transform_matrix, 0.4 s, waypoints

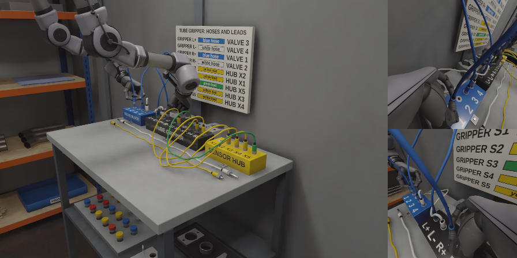R 442 -138 961, -36 46 -81, 87 47 -12, 2, tips 14 33 108, 22 55 110, 5 44 66, -12 42 59, -27 39 53. L 441 125 963, -41 -56 -72, -86 49 11, 2, tips 15 -33 108, 22 -56 110, 5 -45 63, -12 -43 56, -28 -40 51. Base. Camera -278 -1142 1309, 62 72 -32, 76 -65 1
right matrix: -0.323 0.875 -0.361 0.442 0.755 0.468 0.458 -0.138 0.570 -0.125 -0.812 0.961; gripper: 0.002; thumb: 0.014 0.033 0.108; index: 0.022 0.055 0.110; middle: 0.005 0.044 0.066; ring: -0.012 0.042 0.059; little: -0.027 0.039 0.053
left matrix: -0.288 -0.864 -0.412 0.441 -0.665 0.490 -0.563 0.125 0.689 0.112 -0.716 0.963; gripper: 0.002; thumb: 0.015 -0.033 0.108; index: 0.022 -0.056 0.110; middle: 0.005 -0.045 0.063; ring: -0.012 -0.043 0.056; little: -0.028 -0.040 0.051
base: 0.000 0.000 0.000

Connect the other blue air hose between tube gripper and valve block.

right matrix: -0.323 0.874 -0.362 0.439 0.756 0.468 0.457 -0.138 0.569 -0.127 -0.812 0.949; gripper: 0.000; thumb: 0.019 0.058 0.093; index: 0.020 0.033 0.092; middle: 0.005 0.045 0.064; ring: -0.012 0.043 0.056; little: -0.027 0.040 0.052
left matrix: -0.287 -0.865 -0.413 0.440 -0.667 0.489 -0.562 0.125 0.688 0.114 -0.717 0.951; gripper: 0.000; thumb: 0.019 -0.057 0.094; index: 0.020 -0.034 0.092; little: -0.027 -0.040 0.051
